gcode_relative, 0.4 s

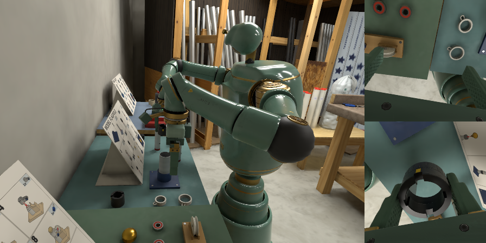R 432 -31 197, -1 -1 -100, 99 -17 0, 58. L 402 355 257, -1 0 -100, 0 -100 0, 110. Base. Camera 433 919 575, -8 -94 -33, -100 6 7

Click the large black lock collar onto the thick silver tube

T1 G91 G1 X-7.3 Y87.7 Z-7.4 A0.3 B-0.1 C10.3 S48.2
